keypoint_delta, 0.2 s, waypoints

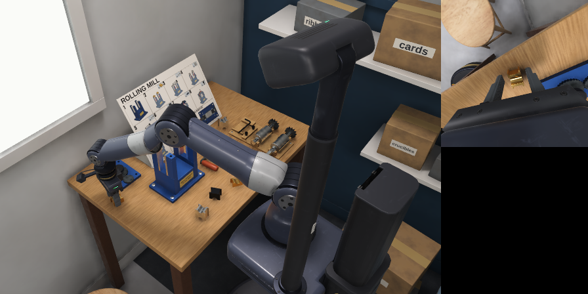R -382 1143 958, 1 100 0, -61 1 79, 49. Base. Camera 1171, 0 68 73, 100 0 0

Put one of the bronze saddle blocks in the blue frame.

R501500500478501527519500473 B500500500
